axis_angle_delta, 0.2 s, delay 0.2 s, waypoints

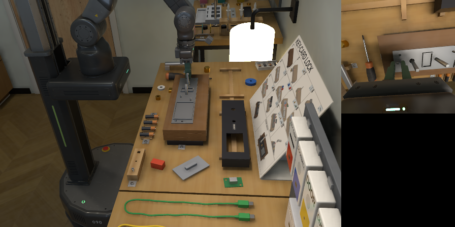R 460 -73 90, 1 -1 -100, 0 -100 1, 16. Camera 584 -1263 721, -14 81 -56, 99 12 -8

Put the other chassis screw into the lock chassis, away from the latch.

position: -0.1 -0.4 4.1
